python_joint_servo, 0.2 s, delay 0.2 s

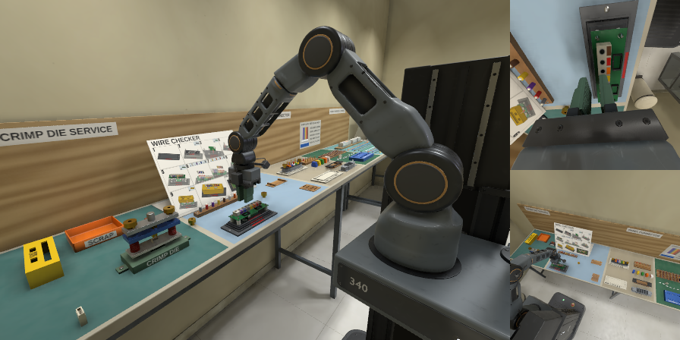R joints 82 34 100 0 46 85, 127 -467 77, 0 0 -100, -22 98 0, 17. Torso joints 467. Base. Camera 572 111 366, -63 -74 -26, -75 65 -3
arm.servo_j([1.429, 0.588, 1.746, 0.003, 0.810, 1.489])
arm.gripper.move(0.017)
torso.move(0.467)
base.move(0.000, 0.000, 0.000)

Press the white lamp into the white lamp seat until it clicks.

arm.servo_j([1.453, 0.659, 1.604, 0.001, 0.882, 1.189])
